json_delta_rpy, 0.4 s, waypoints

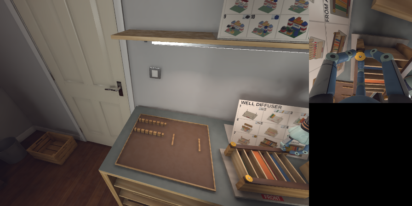R 574 -368 991, -1 0 -100, -96 30 1, 21, tips 0 -20 146, 16 10 146, -14 10 145. Base. Camera 54 229 1574, 78 18 -60, 22 -98 0

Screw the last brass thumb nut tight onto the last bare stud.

{"arm": {"position": {"x": 0.8, "y": 1.2, "z": 2.5}, "rotation": {"roll": 0.0, "pitch": 0.0, "yaw": 0.2}, "grip": 0.05, "thumb": {"thumb_x": 0.0, "thumb_y": 3.5, "thumb_z": -1.5}, "index": {"index_x": -5.5, "index_y": -2.5, "index_z": -2.0}, "middle": {"middle_x": 4.0, "middle_y": -4.0, "middle_z": -2.0}}}
